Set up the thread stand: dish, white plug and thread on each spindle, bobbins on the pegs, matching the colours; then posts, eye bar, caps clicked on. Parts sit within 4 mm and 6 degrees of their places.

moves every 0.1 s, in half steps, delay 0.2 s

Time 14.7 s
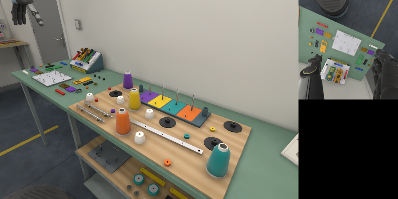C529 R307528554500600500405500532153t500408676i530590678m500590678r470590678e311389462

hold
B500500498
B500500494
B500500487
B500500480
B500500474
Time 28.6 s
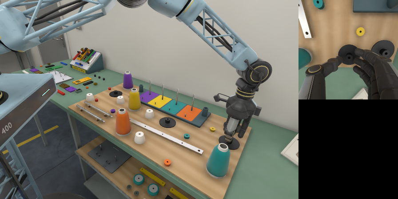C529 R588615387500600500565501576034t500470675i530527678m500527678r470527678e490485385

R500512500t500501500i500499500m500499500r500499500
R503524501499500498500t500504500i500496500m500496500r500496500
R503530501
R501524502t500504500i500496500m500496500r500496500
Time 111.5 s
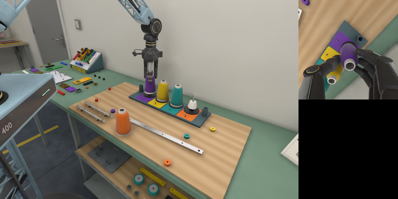C529 R504595487500600500504500600050t500466675i530529677m500539678r470530677e435453428

R500504500t500499500i500502500m500501500r500502500
Rt500499500m500501500
Rt500497500i500504500m500503500r500504500
Rt500492500i500509501m500506500r500508501
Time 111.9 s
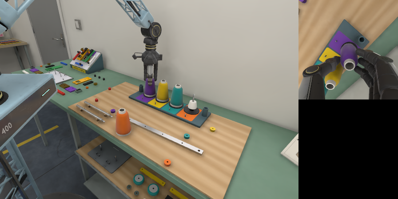C529 R504598487500600500504500600053t500464676i530530677m500540679r470531677e436455430

Rt500491500i500510501r500509501
Rt500494500m500502500
Ri500504500m500499499r500504500
R499496498i500503500m500499499r500503500
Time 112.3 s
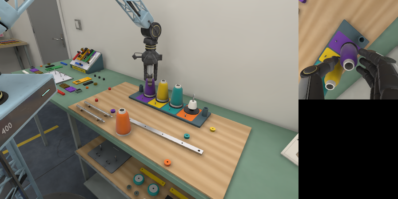C529 R504598487500600500504500600065t500457676i530539678m500545679r470539678e436455430

R500474496t500498500i500503500r500503500
R496448486500502500500
R488434461502506499500i500502500r500502500
R476440435500508500500
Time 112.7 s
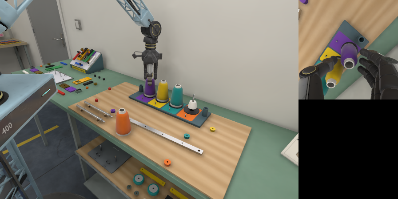C529 R504595486500600500504500600066t500455676i530543678m500544678r470543678e435454429

R470462413500510500500
R466486403498510501500e472450451
R463502398498510501500e475456456
R463504398498510501500e477460455
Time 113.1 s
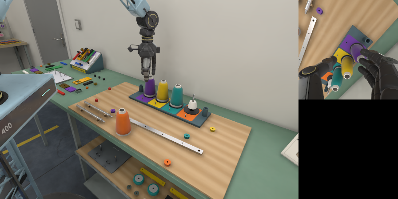C529 R499585472501600501510499599067t500454676i530544678m500544678r470544678e429442419

R462504397498512501500e481462453
R462506397498512501500e481466453
R463506398500512500500e482468455
R465504397500512500500e483470454
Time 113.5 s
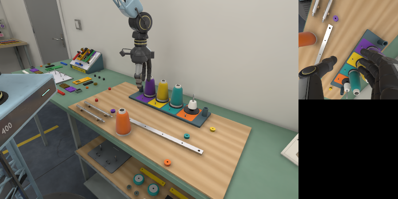C529 R491586451501600500518499598067t500454676i530544678m500544678r470544678e424433409

R465504397498512501500e483470454
R463504398498510501500e485474453
R463506398498510501500e485476453
R463504398498512501500e486478455
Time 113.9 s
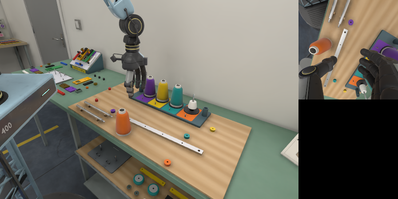C529 R483587430501600501526499596067t500454676i530544678m500544678r470544678e421426399

R465506402498512501500e488480458
R469510411498510501500e494486464
R476516435498506501500e504494479
R485520460498504501500e510502494
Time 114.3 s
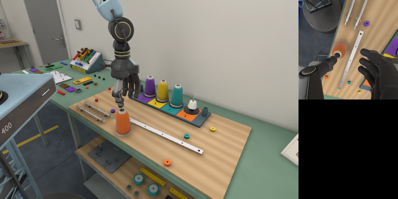C529 R476588410501600501534499594067t500454676i530544678m500544678r470544678e418421389

R494514483e508504502
Re502502503
hold
hold
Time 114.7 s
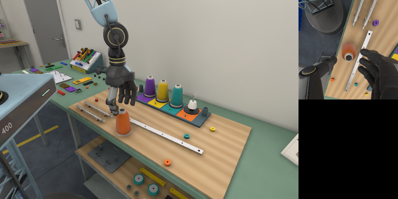C529 R473591403501600500536500593067t500454676i530544678m500544678r470544678e419421386

R501518502
R501534502t500502500i500498500m500499500r500498500
R502546499t500505500i500495500m500495500r500495500
R502546499t500508500i500492500m500492500r500492500
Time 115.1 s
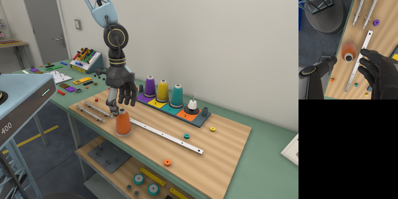C529 R473593403500600500536500593067t500454676i530544678m500544678r470544678e420421387

R499540498t500511500i500490500m500489500r500490500
R498530501t500512500i500489500m500489500r500489500
R500516500t500511500i500489500m500501500r500489500
Rt500501500i500502500m500499500r500502500
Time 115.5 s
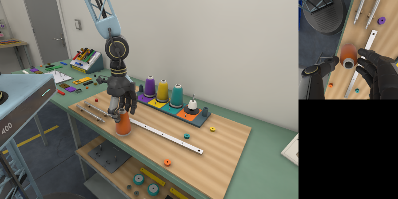C529 R473602403500600500536500593051t500462676i530535678m500536678r470535678e428426391

Rt500502498i500503499m500495499r500503499
Rt500503498i500502499m500491499r500503499
Rt500505498m500492499
Rt500507499i500497500m500492499r500497500
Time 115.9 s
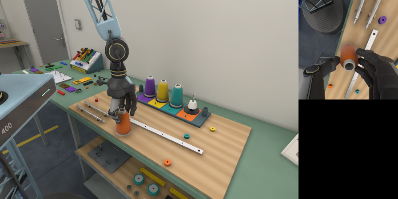C529 R473603403501600500536500593051t500464675i530532677m500538678r470532677e430427392

hold
hold
Rt500507499
hold
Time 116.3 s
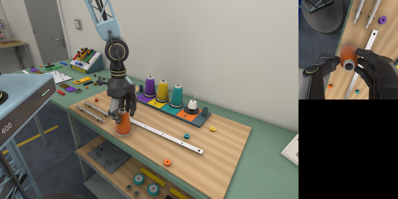C529 R473603403501600500536500593050t500465675i530529677m500538678r470530677e430427391

R504500502
R517484508
R537466517t500508499m500491499r500499500
R560452529
R580448538500502500500i500499500m500489499
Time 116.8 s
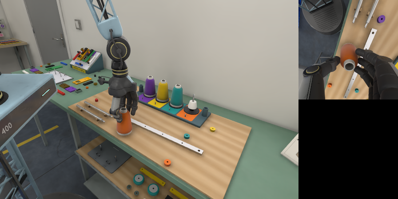C529 R475601404500600500536500593050t500465675i530529677m500538678r470529677e430427391

R590452543e501508521
R593458544i500498500m500488498r500499500
R593462544
R593462544
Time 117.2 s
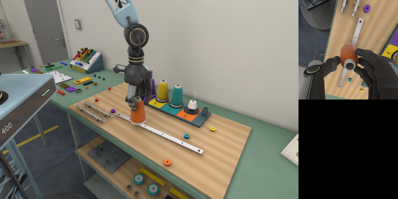C529 R492591411500600500537500593050t500466676i530528677m500539679r470528677e428427393

R593462544
R593464544501502497500
R596464544
R595464543500502500500
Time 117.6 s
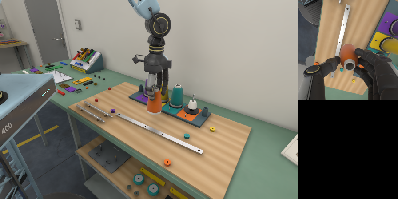C529 R511584420500600500537500593050t500466676i530527677m500539679r470528677e433431397

R593462544e537536526
R594464545e537538526
R594466545e541540524
R595468543501502497500e546544521
